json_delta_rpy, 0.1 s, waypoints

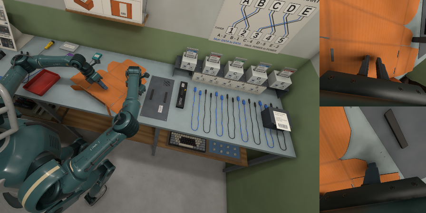R 590 -112 12, 0 0 -100, 3 -100 0, 0. L 510 83 21, 19 -43 -88, -9 -90 42, 20. Base. Camera 211 -493 779, 45 25 -86, 59 -81 8

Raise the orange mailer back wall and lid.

{"right": {"position": {"x": 0.7, "y": 9.9, "z": -2.0}, "rotation": {"roll": 0.4, "pitch": 0.0, "yaw": 0.3}, "grip": 0.01}, "left": {"position": {"x": -2.5, "y": -1.2, "z": -11.6}, "rotation": {"roll": 0.8, "pitch": 1.4, "yaw": -0.1}, "grip": 0.19}, "base": {"forward": 0.3, "left": -0.1, "turn_left": 0.1}}
